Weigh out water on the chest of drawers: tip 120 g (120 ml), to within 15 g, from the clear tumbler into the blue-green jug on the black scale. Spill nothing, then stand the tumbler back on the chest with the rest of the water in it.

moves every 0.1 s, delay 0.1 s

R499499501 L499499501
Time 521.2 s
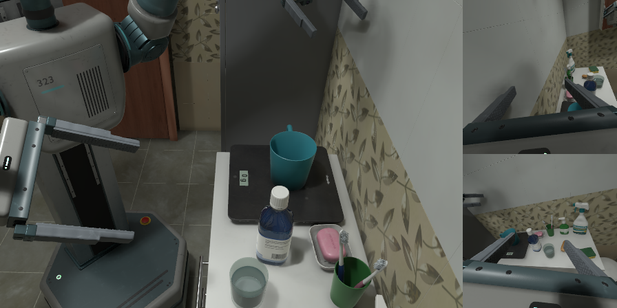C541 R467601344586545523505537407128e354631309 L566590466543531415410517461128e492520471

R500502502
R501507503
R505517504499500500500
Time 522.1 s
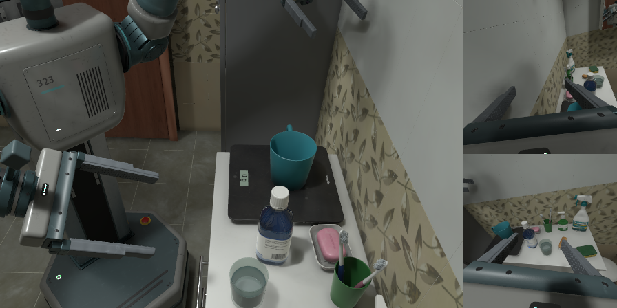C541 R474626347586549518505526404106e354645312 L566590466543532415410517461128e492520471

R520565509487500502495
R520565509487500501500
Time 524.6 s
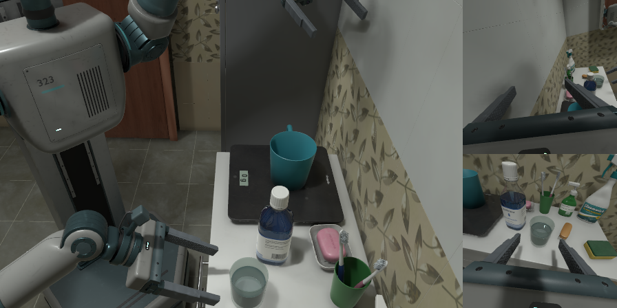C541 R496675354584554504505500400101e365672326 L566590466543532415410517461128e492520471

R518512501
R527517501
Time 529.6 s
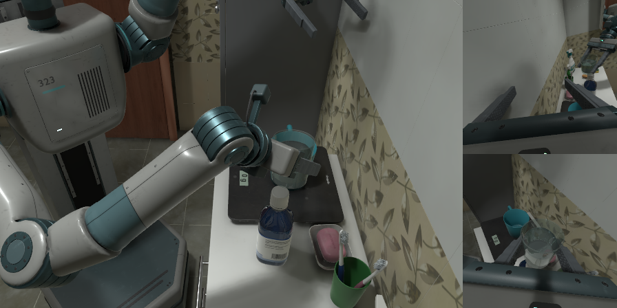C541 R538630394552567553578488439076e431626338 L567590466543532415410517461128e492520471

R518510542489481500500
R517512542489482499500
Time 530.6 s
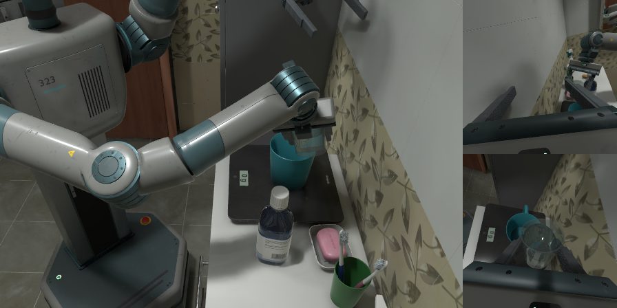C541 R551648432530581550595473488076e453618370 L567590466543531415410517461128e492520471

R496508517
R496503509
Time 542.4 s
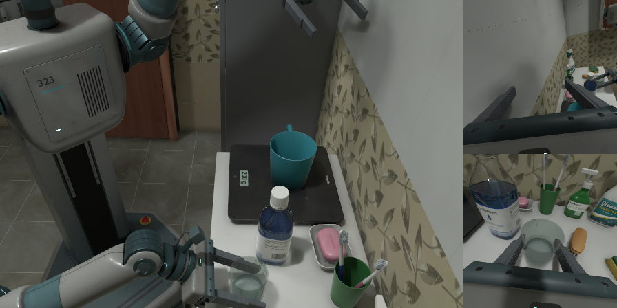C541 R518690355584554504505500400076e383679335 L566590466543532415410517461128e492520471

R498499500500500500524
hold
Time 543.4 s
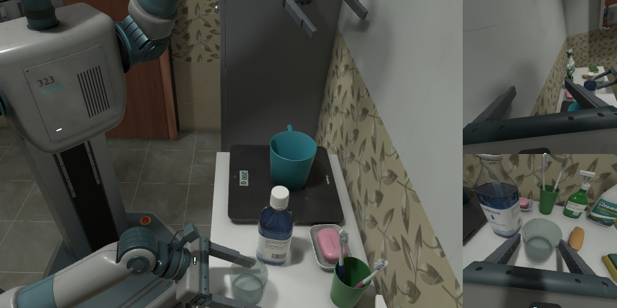C541 R513687355584554504505500400100e379678333 L566590466543532415410517461128e492520471

R461471499
R459468498
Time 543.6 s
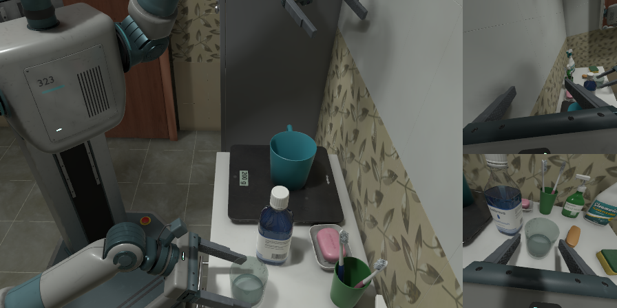C541 R505681354584554504505500400100e374676331 L566590466543531415410517461128e492520471

R460467499e472482482
R464468499
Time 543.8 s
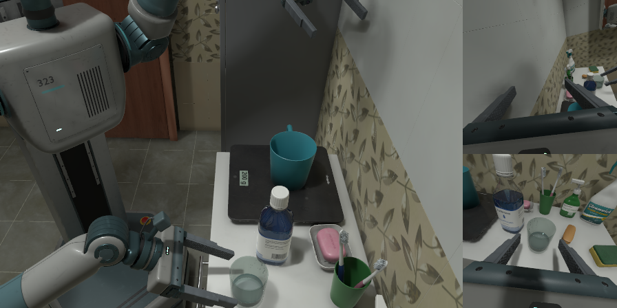C541 R499675354584554504505500400100e369674328 L566590466543531415410517461128e492520471

R469470499
R477476500
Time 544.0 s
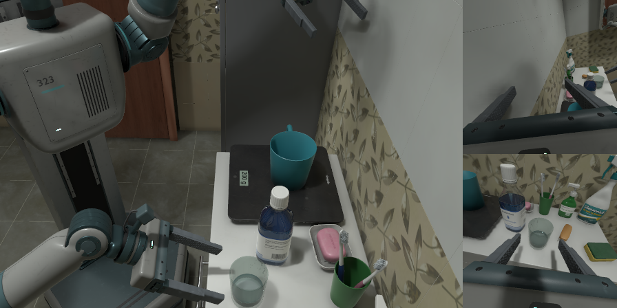C541 R494670354584554504505500400100e366671325 L566590466543531415410517461128e492520471

R485484500
R492491501
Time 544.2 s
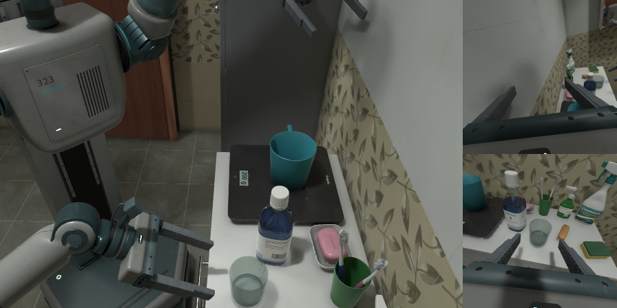C541 R491668354584554504505500400100e364669324 L566590466543531415410517461128e492520471

hold
R498498500
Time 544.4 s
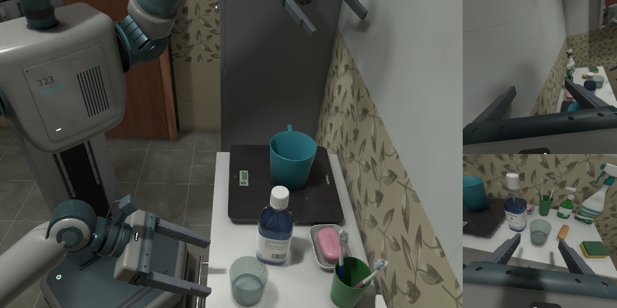C541 R491667354584554504505500400100e364668323 L566590466543532415410517461128e492520471

hold
hold
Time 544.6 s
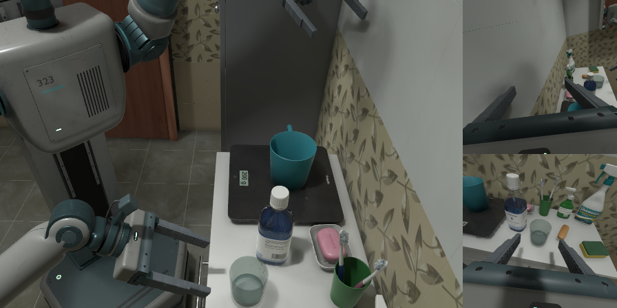C541 R491667354584554504505500400100e363668323 L566590466543532415410517461128e492520471

hold
hold
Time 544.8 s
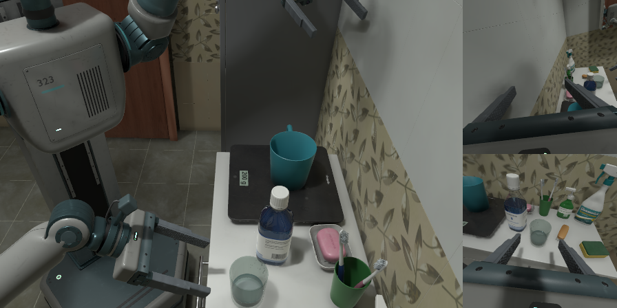C541 R491667354584554504505500400100e363668323 L566590466543532415410517461128e492520471

R500499500
hold
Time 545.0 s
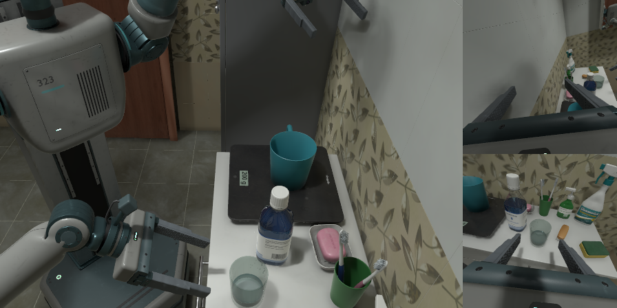C541 R491667353584554504505500400100e363668323 L566590466543532415410517461128e492520471

hold
R500499501
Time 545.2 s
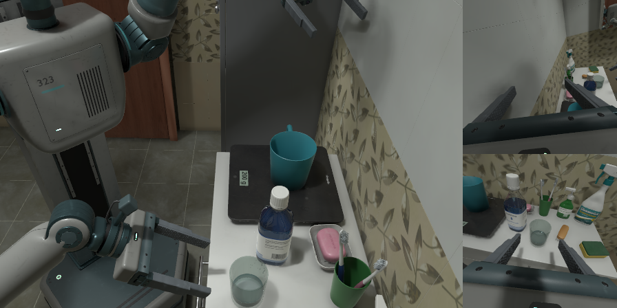C541 R491667353584554504505500400100e364668323 L566590466543532415410517461128e492520471

hold
hold
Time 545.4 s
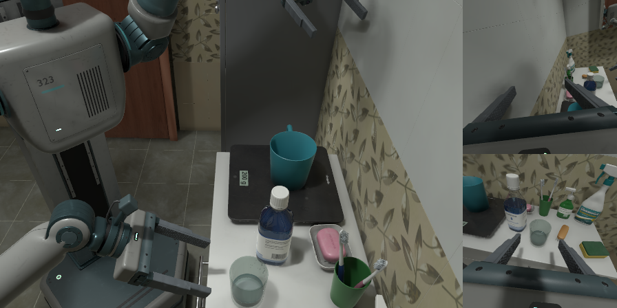C541 R491667354584554504505500400100e364668323 L566590466543532415410517461128e492520471

hold
hold
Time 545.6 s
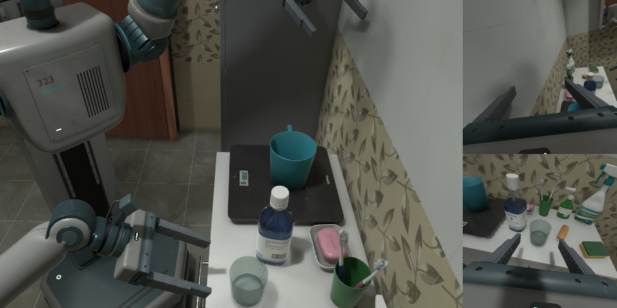C541 R491667354584554504505500400100e364668323 L566590466543532415410517461128e492520471

hold
hold
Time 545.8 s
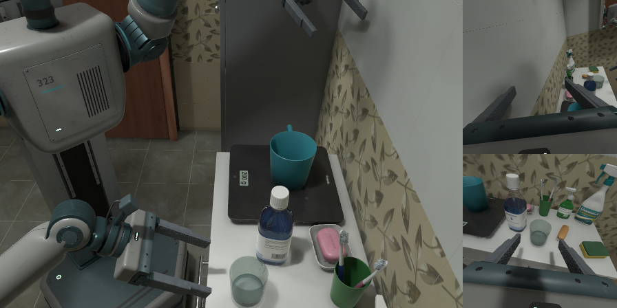C541 R491667354584554504505500400100e364668323 L566590466543532415410517461128e492520471

hold
hold
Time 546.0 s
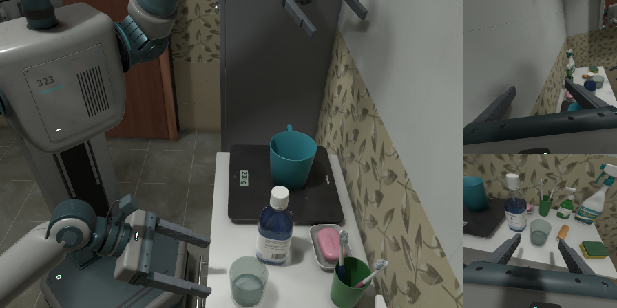C541 R491667354584554504505500400100e364668323 L566590466543532415410517461128e492520471

hold
hold
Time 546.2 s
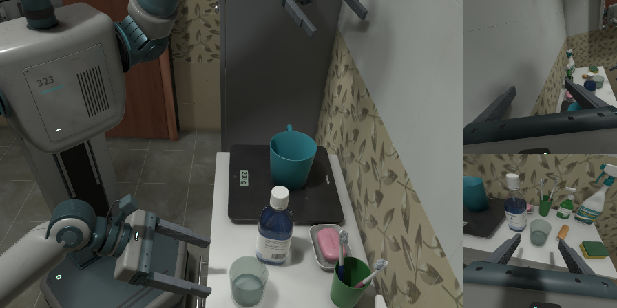C541 R491667354584554504505500400100e364668323 L566590466543532415410517461128e492520471

hold
hold
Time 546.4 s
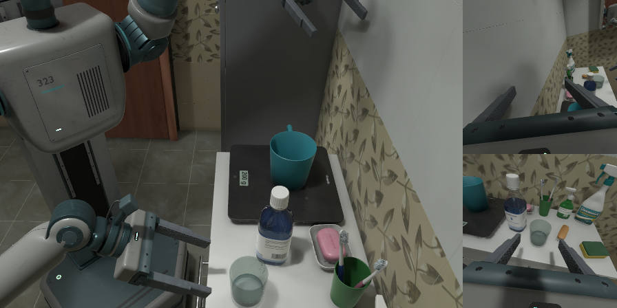C541 R491667354584554504505500400100e364668323 L566590466543532415410517461128e492520471

hold
hold
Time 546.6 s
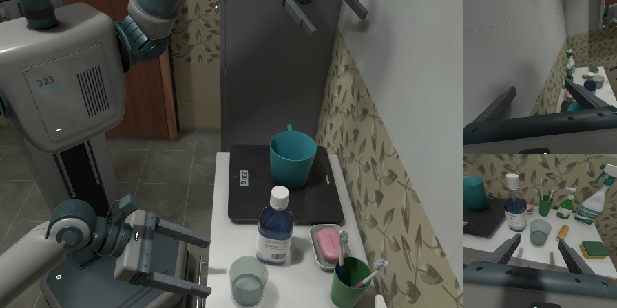C541 R491667354584554504505500400100e364668323 L566590466543532415410517461128e492520471

hold
hold
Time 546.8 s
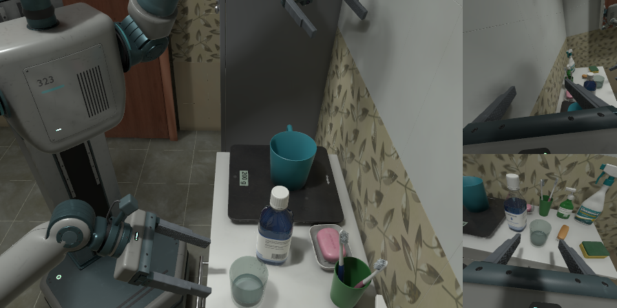C541 R491667354584554504505500400100e364668323 L566590466543532415410517461128e492520471

done
